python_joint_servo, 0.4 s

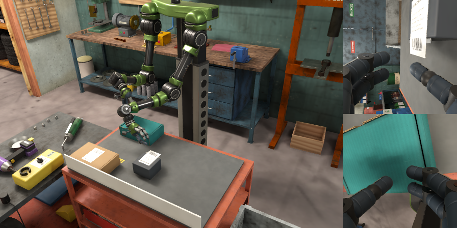R joints -13 10 106 59 -91 114, 507 26 987, 6 38 -92, 6 -93 -37, 17, tips 0 -18 146, 12 16 147, -12 16 147. L joints -9 26 66 -38 -96 93, 631 339 958, 5 98 -21, -1 -21 -98, 24, tips 0 21 146, 12 -21 147, -12 -20 146. Torso joints 674. Base. Camera 1426 1489 1968, -56 -64 -52, -73 68 -4
right.servo_j([-0.229, 0.171, 1.850, 1.033, -1.587, 1.981])
right.gripper.move(0.017)
right.move_thumb(0.000, -0.018, 0.146)
right.move_index(0.012, 0.016, 0.147)
right.move_middle(-0.012, 0.016, 0.147)
left.servo_j([-0.157, 0.461, 1.159, -0.659, -1.673, 1.628])
left.gripper.move(0.024)
left.move_thumb(0.000, 0.021, 0.146)
left.move_index(0.012, -0.021, 0.147)
left.move_middle(-0.012, -0.020, 0.146)
torso.move(0.674)
base.move(0.000, 0.000, 0.000)

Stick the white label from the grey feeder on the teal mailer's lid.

right.servo_j([-0.228, 0.174, 1.849, 1.034, -1.588, 1.982])
right.move_thumb(0.000, -0.017, 0.145)
left.servo_j([-0.155, 0.483, 1.009, -0.655, -1.570, 1.705])
left.move_index(0.012, -0.020, 0.147)
